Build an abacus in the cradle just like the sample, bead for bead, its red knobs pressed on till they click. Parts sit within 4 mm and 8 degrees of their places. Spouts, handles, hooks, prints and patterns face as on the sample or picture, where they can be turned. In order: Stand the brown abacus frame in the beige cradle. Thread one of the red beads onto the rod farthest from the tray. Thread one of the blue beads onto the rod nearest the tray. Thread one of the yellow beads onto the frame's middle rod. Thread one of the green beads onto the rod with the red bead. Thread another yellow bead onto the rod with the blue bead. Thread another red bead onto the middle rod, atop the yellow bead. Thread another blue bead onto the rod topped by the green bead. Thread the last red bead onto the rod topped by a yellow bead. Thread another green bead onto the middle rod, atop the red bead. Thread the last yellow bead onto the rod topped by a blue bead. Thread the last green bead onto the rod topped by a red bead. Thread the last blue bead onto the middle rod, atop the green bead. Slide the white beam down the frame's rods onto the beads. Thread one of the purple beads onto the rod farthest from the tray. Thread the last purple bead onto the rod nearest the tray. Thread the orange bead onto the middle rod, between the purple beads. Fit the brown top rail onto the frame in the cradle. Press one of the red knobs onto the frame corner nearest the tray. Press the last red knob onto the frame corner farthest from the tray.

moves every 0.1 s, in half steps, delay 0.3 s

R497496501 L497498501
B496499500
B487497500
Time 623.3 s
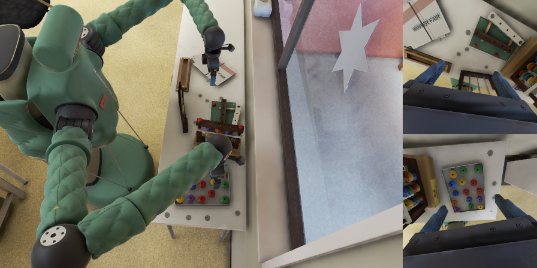C560 R521755351500600500511500401110e431665269 L519753472500600500511500401110e473716588

B476494500
B464491500
B454489500
B447488500
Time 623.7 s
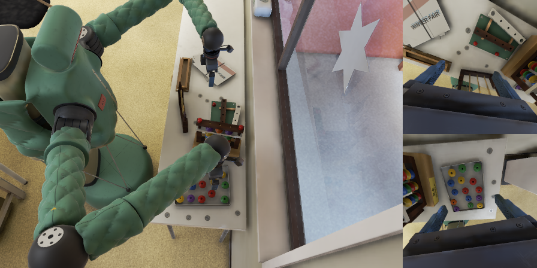C560 R518756350499600500511500401110e428665268 L516753471499600500511500401110e471715587

B441487500
B439486500
B439485500
B444487499
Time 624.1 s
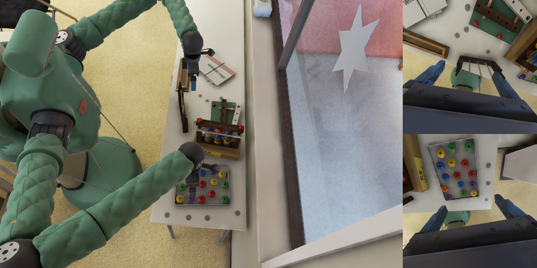C560 R496755342500600500511500401110e409665261 L494752463500600500511500401110e452715580

B449488499
B458490500
B467492500
B478495500
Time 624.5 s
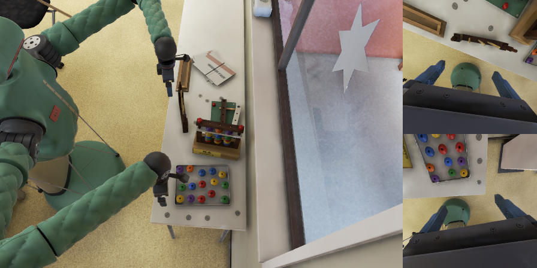C560 R471755333500600500511500401110e384665252 L469752454500600500511500401110e427715571

hold
hold
hold
hold
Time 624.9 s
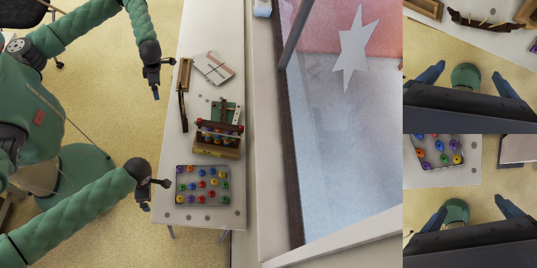C560 R459755329500600500511500401110e370665248 L457752450500600500511500401110e413716566

hold
L493492501
hold
hold
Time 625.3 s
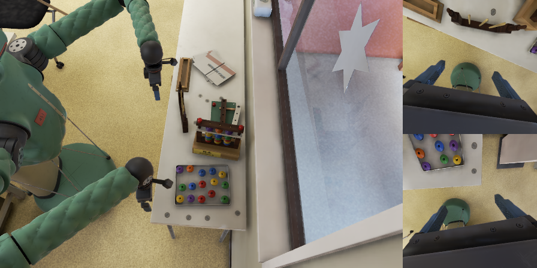C560 R460755329500600500511500401110e370665247 L458753450500600500511500401110e412716566

hold
hold
R488486501 L506498501500500500460
R479472498 L520500501500500500460
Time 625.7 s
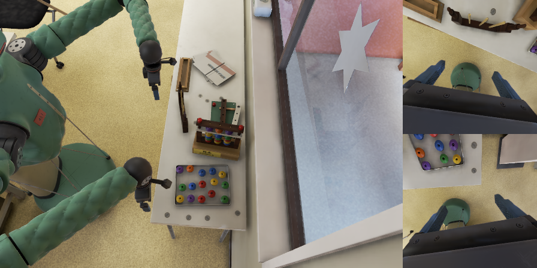C560 R460755329500600500511500401110e370665247 L458753450500600500511500401110e412716566

R465454498 L538506501500498500460
R454438497 L555510501500494500460
R448430496 L572514500498494499460
R446428496 L579520499499494497466
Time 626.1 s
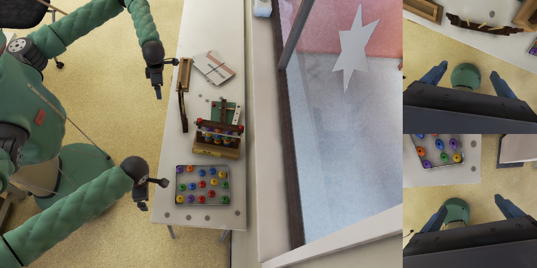C560 R457751329500600500511500401110e367665246 L462753450500600500511500401089e413716565

R444426496 L574524499501494498500e527510469
R444424496 L561526499
R444426496 L540526500
R446432496 L523528503
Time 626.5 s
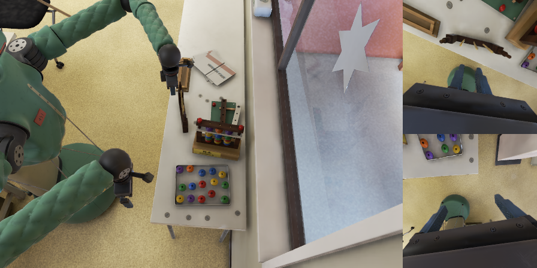C560 R446737328500600500511500401110e356666242 L478758450499600500516500401026e418719561

R454438497 L510522503
R465452498 L502514501
R480472499
R491490500
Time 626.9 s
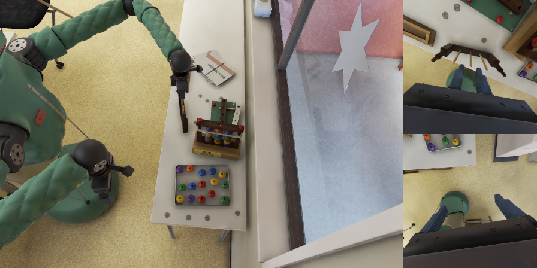C560 R434721327500600500511500401110e344667239 L486764450500600500516500401026e421721557

hold
hold
hold
hold
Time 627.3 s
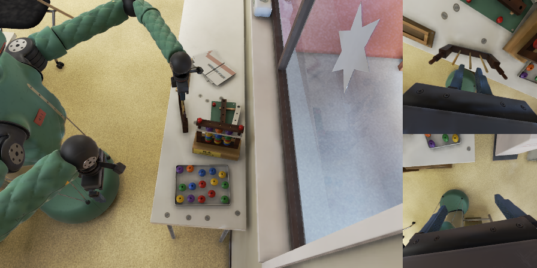C560 R431717326500600500511500401110e340668238 L486765450500600500516500401026e421722557

R496494503 L496496503
R496492504 L494494504
hold
hold
hold
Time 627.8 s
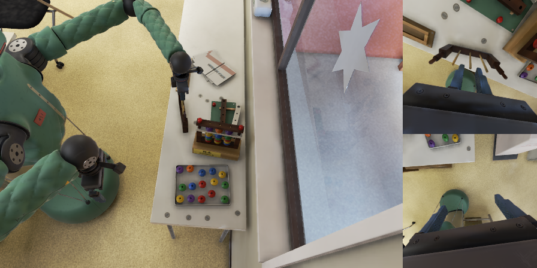C560 R431716326500600500511500401110e340668238 L486765450500600500516500401026e421722557

R497498501
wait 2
R495492502 L500508500
R490490502 L501522498
R490490502 L498540499
R493490501 L498552499
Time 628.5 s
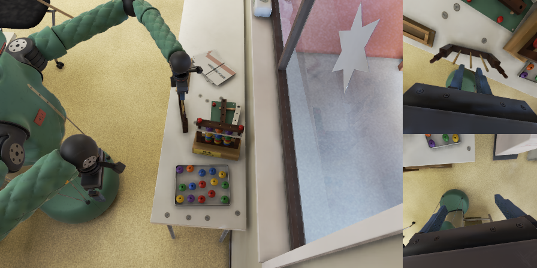C560 R431716326500600500511500401110e340667238 L486765450500600500516500401026e421722557

L499554502e504526497
L497546501
L497530501
L497518501
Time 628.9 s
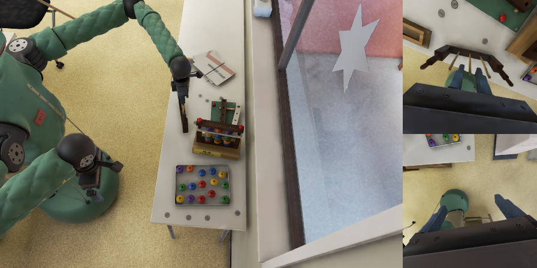C560 R430715326500600500511500401110e339667238 L486773449500600500516500401026e421727557

hold
L497500501
hold
hold
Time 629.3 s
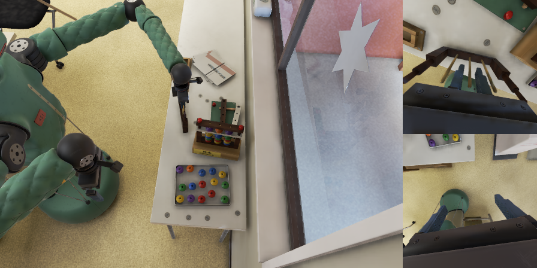C560 R430715326500600500511500401110e339668238 L486781449500600500516500401026e421730557

L499498502500500500474
hold
hold
hold
hold
